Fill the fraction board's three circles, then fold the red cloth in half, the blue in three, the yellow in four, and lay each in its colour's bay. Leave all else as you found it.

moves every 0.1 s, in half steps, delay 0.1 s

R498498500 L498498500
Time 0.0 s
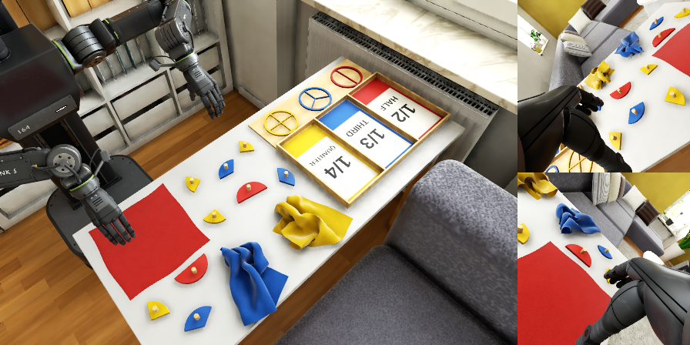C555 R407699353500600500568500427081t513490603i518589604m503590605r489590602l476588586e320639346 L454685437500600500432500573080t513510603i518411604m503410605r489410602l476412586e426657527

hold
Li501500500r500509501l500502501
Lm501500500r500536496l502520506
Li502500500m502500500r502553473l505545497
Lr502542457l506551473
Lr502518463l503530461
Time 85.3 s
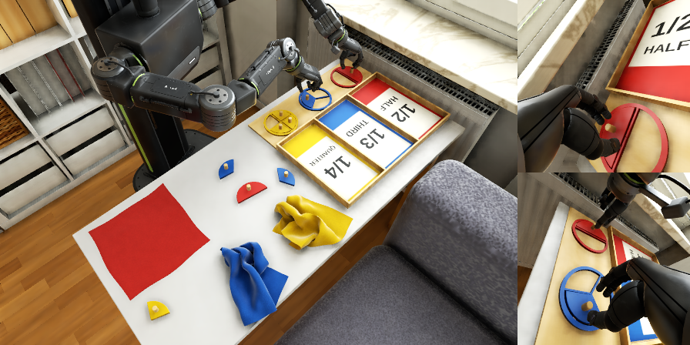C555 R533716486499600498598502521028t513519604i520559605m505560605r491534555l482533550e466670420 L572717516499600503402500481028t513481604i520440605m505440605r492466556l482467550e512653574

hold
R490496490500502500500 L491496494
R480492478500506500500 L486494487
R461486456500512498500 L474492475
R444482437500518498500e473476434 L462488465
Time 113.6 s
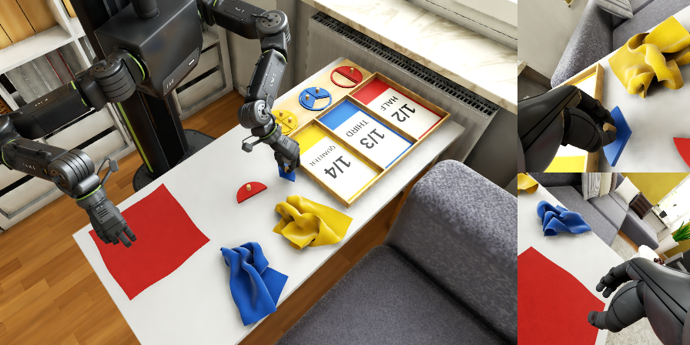C555 R412699345500600500562500422028t512519604i520559606m505559606r492534555l482532550e332668399 L512718407500600500407500537003t513470604i520452606m505455605r492465548l482465543e505662490

L514454537500520500500i498508497e525448541
L522470557500530500500t501489496e537446566
L528484572500538500500e546458585
L532492581502544500500e549474600
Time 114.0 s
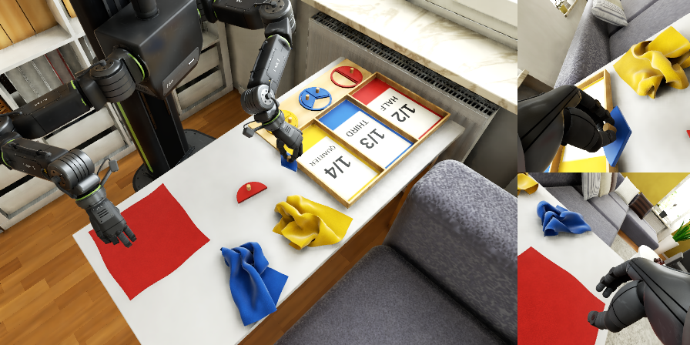C555 R412699345500600500562500422028t512519604i520559606m505559606r492534555l482532550e332668399 L514712412500600500411500546003t513470604i520452606m505455605r491464547l482465543e508655495

L534496585500548500500e548486608
L536500586500548500500e544500616
L533500587500548500500e538512615
L533500587502548502500
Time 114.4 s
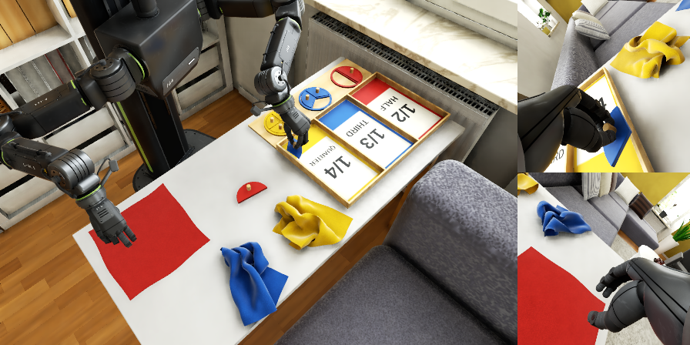C555 R412699345500600500562500422028t512519604i520559606m505559606r492534555l482532550e332668399 L520711424501600500425501567003t513470604i520452606m505455605r491464547l482465543e516652511

L533498587502548500500
L536498586500548500500
L536498586500548500500
L536500586500548500500
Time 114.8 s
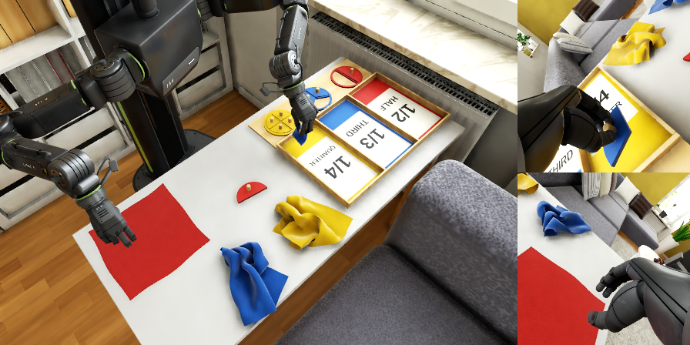C555 R412699345500600500562500422028t512519604i520559606m505559606r492534555l482532550e332668399 L525711437501600500444500583003t513470604i520452606m505455605r491464547l482465543e520654529

L535500588500548502500
L535500588500548502500e494504592
L535500588500548500500e491508586
L536498586500548500500
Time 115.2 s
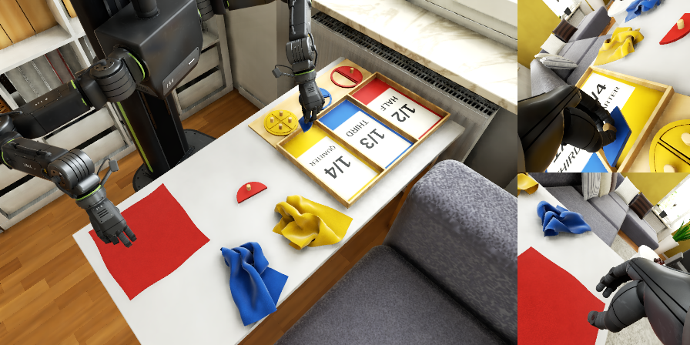C555 R412699345500600500562500422028t512519604i520559606m505559606r492534555l482532550e332668399 L530711450500600500467500594003t513470604i520452606m505455605r491464547l482465543e521655545

L536498586500548500500
L534498585500550500500
L536500586500550500500
L536500586500550500500
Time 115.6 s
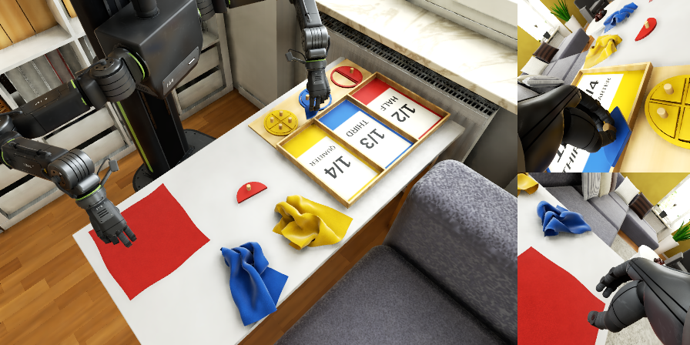C555 R412699345500600500562500422028t512519604i520559606m505559606r492534555l482532550e332668399 L535711461500600500489500599003t513470604i520452606m505455605r491464547l482465543e519658557

L534500585500548500500
L532504581500546500500
L530508572500542500500
L524518557500532500500
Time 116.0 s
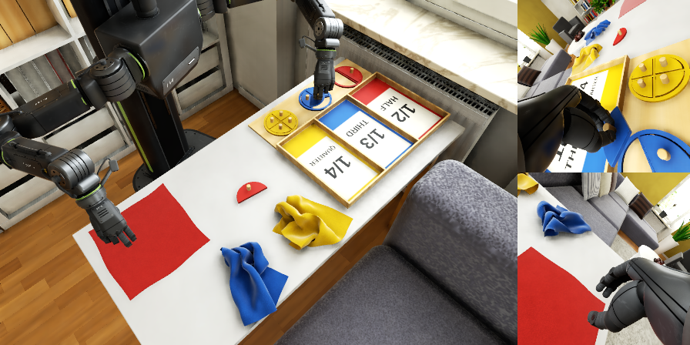C555 R412699346500600500562500422028t512519604i520559606m505559606r492534555l482532550e332668399 L541712475500600500517500599003t513470604i520452606m505455605r491464547l482465543e517662564

L519528542500522500500
L515536527500514500500e500512502
L511540518
L508534512t501490497i499509496m500503499
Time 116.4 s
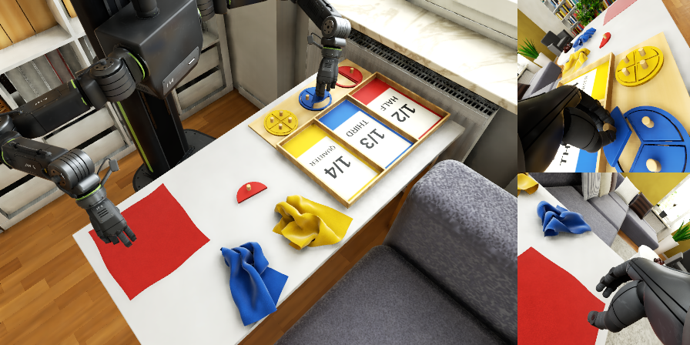C555 R412699346500600500562500422028t512519604i520559606m505559606r492534555l482532550e332668399 L544716482500600500529500596003t513470604i520452606m505455605r491464547l482465543e516665566

L505526509
hold
hold
L500502502
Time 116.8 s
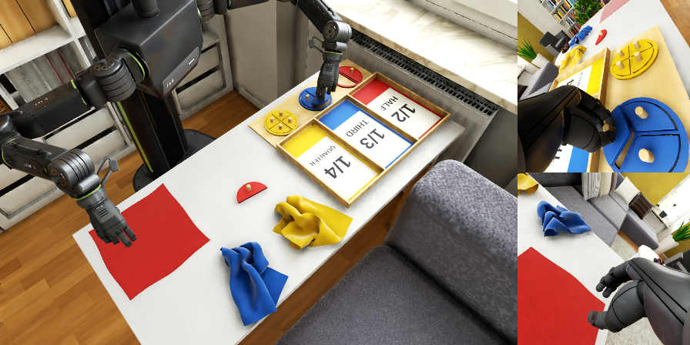C555 R412699346500600500562500422028t512519604i520559606m505559606r492534555l482532550e332668399 L545720483500600500530500595003t512470604i521454605m505455605r491464547l482465543e516666566

hold
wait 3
L500500500500496498500t503489496
L500502500499492496500
L500504500499486494500
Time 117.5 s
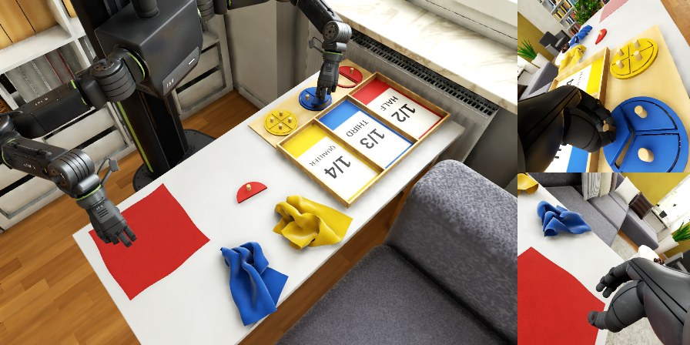C555 R412699346500600500562500422028t512519604i520559606m505559606r492534555l482532550e332668399 L545720483500600500530500596003t512470604i521454605m505455605r491464547l482465543e516666566

L500506502497484493500
L500506502497482493500
L500506502497482493500
L500506500499482494500
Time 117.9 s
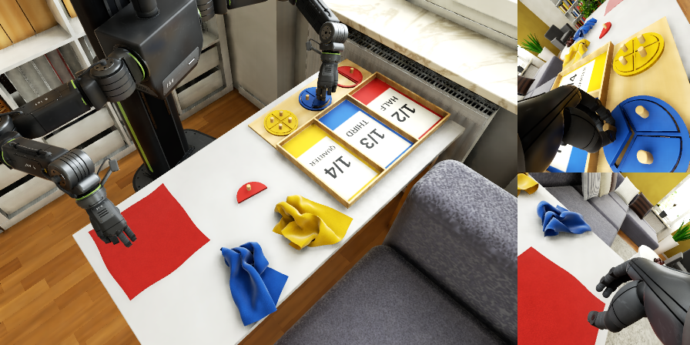C555 R412699346500600500562500422028t512519604i520559606m505559606r492534555l482532550e332668399 L545721483503600499522500598003t512470604i521453605m505455605r491464547l482465543e515666568

L500504500499484494500
L500502500499488496500
hold
hold
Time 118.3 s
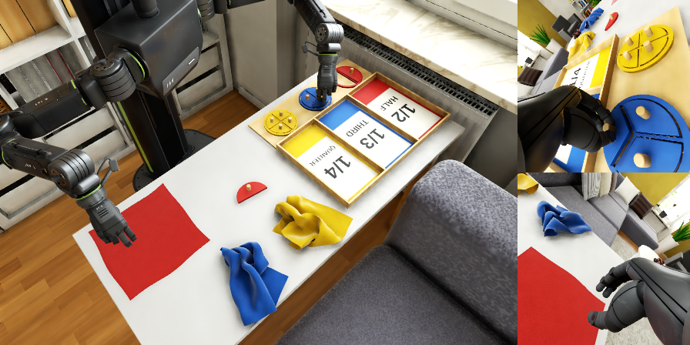C555 R412699346500600500562500422028t512519604i520559606m505559606r492534555l482532550e332668399 L546722482507600499514500599003t512470604i521453605m505455605r491464547l482465543e514666570

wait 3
L498500502500502500500
L498504502
L498506502t504490497i497509497
L500508502500502500500
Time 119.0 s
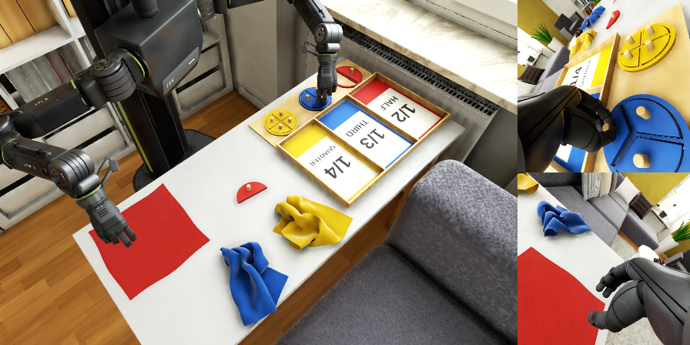C555 R412699346500600500562500422028t512519604i520559606m505559606r492534555l482532550e332668399 L546722482507600499513500599003t512470604i521453605m505455605r491464547l482465543e514666570

L500508502
L500508500
hold
L500498502
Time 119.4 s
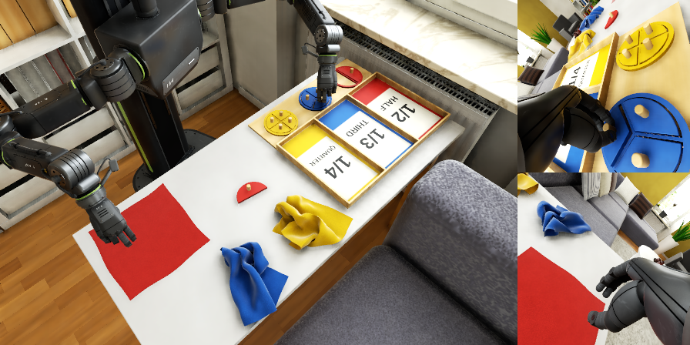C555 R412699346500600500562500422028t512519604i520559606m505559606r492534555l482532550e332668399 L546723482507600499514500599003t513470604i520453606m505455605r491464547l482465543e514667570

hold
hold
hold
hold
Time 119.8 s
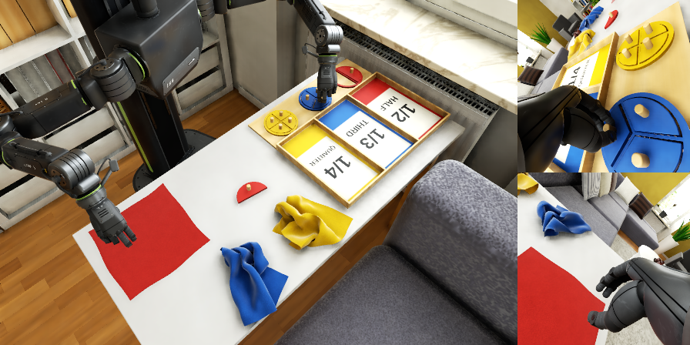C555 R412699346500600500562500422028t512519604i520559606m505559606r492534555l482532550e332668399 L546723482507600499514500599003t513470604i520453605m505455605r491464547l482465543e514667570

hold
hold
L498500502t502492498i498506498m501501500
hold
L498502502i498507497m500501499
